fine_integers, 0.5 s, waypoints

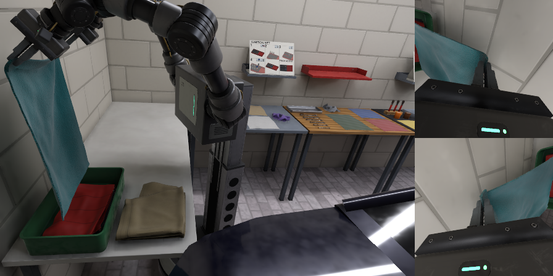R 597 -79 1481, 73 -25 -64, -61 20 -77, 4. L 689 202 1482, 73 -25 -64, 60 -20 77, 4. Base. Camera 540 983 1626, -42 -78 -46, -90 44 7
59650,-7910,148121,-14403,20030,-9404,419,68897,20233,148248,19013,13735,6444,404,0,0,0

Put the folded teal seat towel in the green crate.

67578,-10583,138697,-13992,19585,-10012,138,77261,17488,138721,18612,13276,6829,0,-2,0,-3
